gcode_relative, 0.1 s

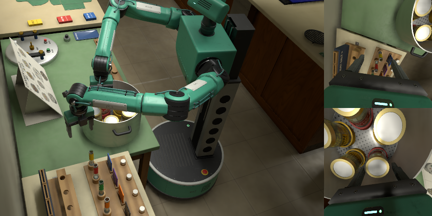R 584 61 151, 0 0 -100, 100 -1 0, 82. L 702 395 277, 0 0 -100, -94 -33 0, 82. Base. Camera 698 1337 1392, -24 -66 -71, -97 22 12

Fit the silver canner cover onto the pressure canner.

T1 G91 G1 X-0.3 Y-0.1 Z22.6
T2 G91 G1 X-0.2 Y-0.1 Z10.8
